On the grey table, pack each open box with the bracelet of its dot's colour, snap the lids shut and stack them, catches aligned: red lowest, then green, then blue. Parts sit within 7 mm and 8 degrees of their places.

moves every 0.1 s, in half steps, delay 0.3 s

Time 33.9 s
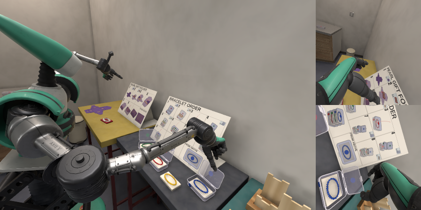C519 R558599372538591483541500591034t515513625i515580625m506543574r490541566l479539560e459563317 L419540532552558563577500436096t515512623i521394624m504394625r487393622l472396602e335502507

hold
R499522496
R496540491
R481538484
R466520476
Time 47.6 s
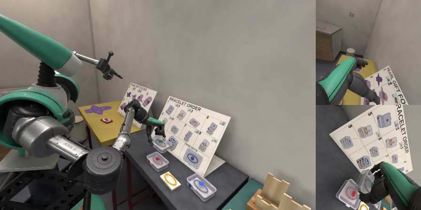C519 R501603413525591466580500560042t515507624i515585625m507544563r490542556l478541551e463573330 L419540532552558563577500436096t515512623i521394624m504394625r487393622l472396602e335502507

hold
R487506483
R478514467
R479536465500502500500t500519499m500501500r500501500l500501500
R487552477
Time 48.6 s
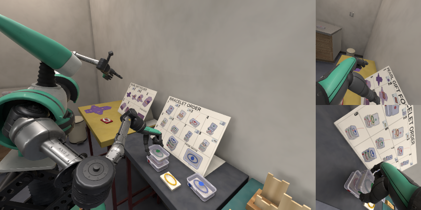C519 R497613406525590465581500558043t515507625i515585625m506545563r490543556l478542551e459576323 L419540532552558563577500436096t515512623i521394624m504394625r487393622l472396602e335502507

Rt500499500i500501500
Rt500499500i499501500
Rt500498500i499501500
Rt501498500i500502500
Rt501494500i500507500m500499502r500499501l500499501
Rt500493500i500508500m500499505r500498504l500500503
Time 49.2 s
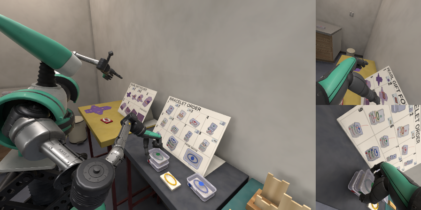C519 R497617406525590465581500558046t514505624i514587625m506545563r490543556l478542551e458577323 L419540532552558563577500436096t515512623i521394624m504394625r487393622l472396602e335502507

Rt500495500m500500506r500499503l500499504
Rm500500506r500499506l501498506
Rm500500505r500499505l501498504
Ri501500500m500499505r500499505l500500502
Rr500500502l500500501
Rr500500502
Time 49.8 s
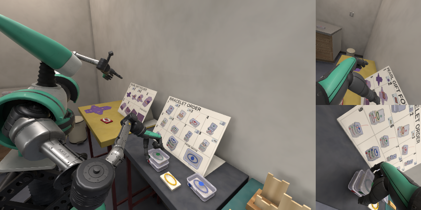C519 R497617406525590465581500558057t515498624i514595625m506545569r490541561l478541556e458577323 L419540532552558563577500436096t515512623i521394624m504394625r487393622l472396602e335502507

Rl501499502
R500496500l501500501
R500478500l501500501e506486499
R502458498i500501500
R513446488502500500500
R528448473506500499500
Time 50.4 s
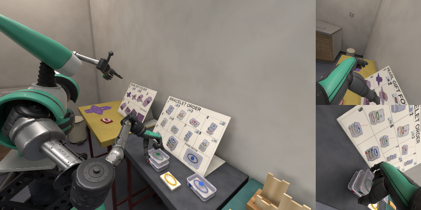C519 R497617406525590465581500558056t515498624i515595625m506544574r490540566l479539559e458577323 L419540532552558563577500436096t515512623i521394624m504394625r487393622l472396602e335502507

R555464450520500494500
R576484430529498490500
R589496417529498488500
R594498416522500490500
R596506422500506502500
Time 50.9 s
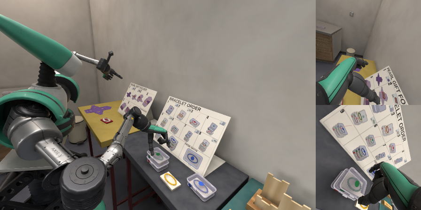C519 R506606399527592473581493558057t515498624i515596625m506544574r490540566l479539560e457572317 L419540532552558563577500436096t515512623i521394624m504394625r487393622l472396602e335502507

R597514429478510510500e520494521
R589524439471510512500
R577530445476508509500
R557530455485504505500
R538520467492502500500
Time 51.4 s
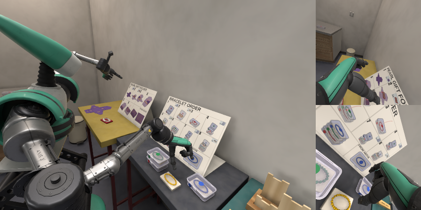C519 R530608379526593474583492555057t515498624i515596625m506544574r490540566l479539560e450567306 L419540532552557563577500436096t515512623i521394624m504394625r487393622l472396602e335502507

R518512483
hold
hold
hold
hold
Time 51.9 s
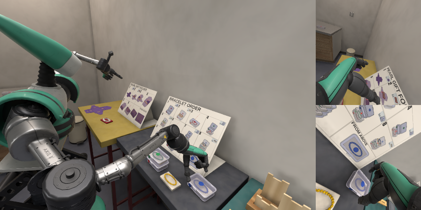C519 R541613370522591464585500552057t515498624i515596625m506544574r490540566l479539560e454568311 L419540532552557563577500436096t515512623i521394624m504394625r487393622l472396602e335502507

R502516500
R502534500
R502544500500502500500
R502540500t500502500i500497500
R502534500t500508500i500491500
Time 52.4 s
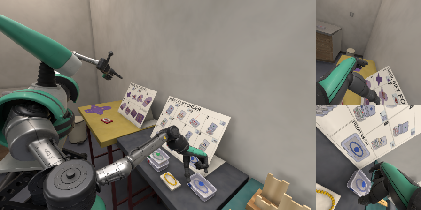C519 R541616370522591464585500552057t515498624i515596625m506544574r490540566l479539560e454569311 L419540532552557563577500436096t515512623i521394624m504394625r487393622l472396602e335502507

R500526500t500512500i500488500
R498514502t500511500i500488500
Rt500511500i500488500
Rt501504500i501494500m500500499r500500499l500500499
Rt501511500i501488500m500500497r500500497l500500497
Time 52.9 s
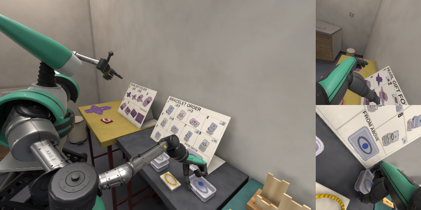C519 R541624371522591464586500552044t515506624i515587625m506544574r490540566l479539560e454572312 L419540532552558563577500436096t515512623i521394624m504394625r487393622l472396602e335502507

Rt502517499i502482499
Rm500500497r500500497l501500497
Rt501518499i501482499m500500497r500500497
Rm500500497r500500497l501501498
Rm500500497r500500497l500500498
hold
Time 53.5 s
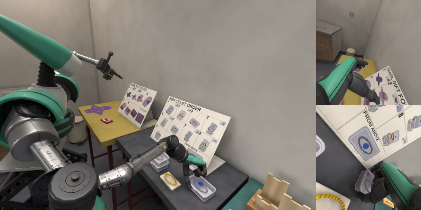C519 R541624371522591464586500552042t515508624i515585625m507544570r490540563l479540556e454572312 L419540532552558563577500436096t515512623i521394624m504394625r487393622l472396602e335502507

R500498500t502518499i502482498m500500497r500501497l500500498
R498478502
R491456506m500500497r500501498l500501498
R468438526500498500500
R441434547500496500500m500501498r500501499l500501499e502478492
R419438563500494500500
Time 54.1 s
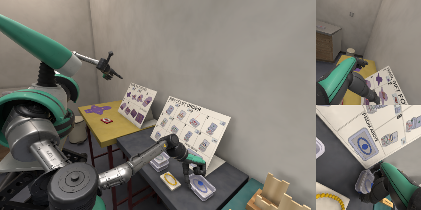C519 R541622371522591464586500552042t515507625i515585625m507544565r490541558l479540553e454572312 L419540532552558563577500436096t515512623i521394624m504394625r487393622l472396602e335502507

R407444570500494502500
R402448575500494502500r499501499l500501499
R404448576500494502500
R409452573500494500500
R416458566
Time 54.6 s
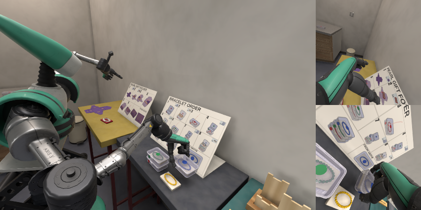C519 R523607385524591465583500555042t515507625i515584625m507545563r490542557l478541551e454568311 L419540532552558563577500436096t515512623i521394624m504394625r487393622l472396602e335502507

R434468551500496502500e523496536
R453476537
R475488519
hold
hold
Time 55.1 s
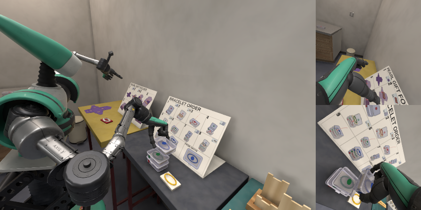C519 R503596401525591466581500559043t515507625i515584625m507545563r490542556l478542551e459568319 L419540532552558563577500436096t515512623i521394624m504394625r487393622l472396602e335502507

hold
hold
R489508512
R479520522
R481540521
R490554510498502500500
